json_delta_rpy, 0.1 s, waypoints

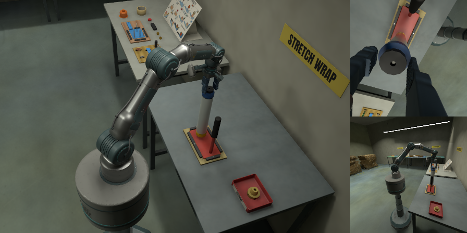R 640 91 410, -7 2 -100, -98 16 8, 59. Base. Camera -344 -797 1551, 46 52 -72, 79 -61 6

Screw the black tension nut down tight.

{"arm": {"position": {"x": 5.1, "y": -20.7, "z": 0.0}, "rotation": {"roll": -0.6, "pitch": 0.1, "yaw": 44.2}}, "base": {"forward": 0.5, "left": 0.0, "turn_left": 0.0}}
